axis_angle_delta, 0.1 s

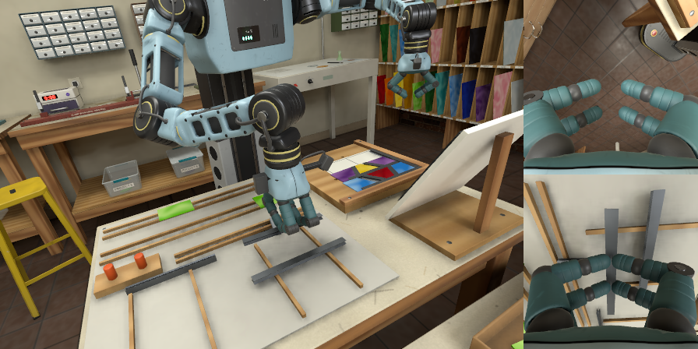R 492 -278 888, 1 -1 -100, 95 -30 1, 0, tips 19 -8 109, 19 9 109, -19 8 109, -19 -8 109. L 397 331 980, 0 0 -100, -86 -51 0, 20, tips 19 18 109, 19 -18 109, -19 -18 109, -19 18 109. Base. Camera 818 -554 1211, -74 52 -43, 62 77 -13

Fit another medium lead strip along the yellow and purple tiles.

right position: -2.6 7.4 1.5; rotation: 0.21 0.57 0.79 0.6; gripper: 0.0; thumb: 0.0 0.3 -0.2; index: 0.0 -0.4 -0.3; middle: 0.0 -0.5 -0.3; ring: 0.0 0.4 -0.2
left position: 0.0 0.0 0.0; rotation: -0.97 -0.22 -0.04 0.1; gripper: 2.0; thumb: 0.0 0.0 0.0; index: 0.0 0.0 0.0; middle: 0.0 0.0 0.0; ring: 0.0 0.0 0.0
base: 0.0 0.0 0.0
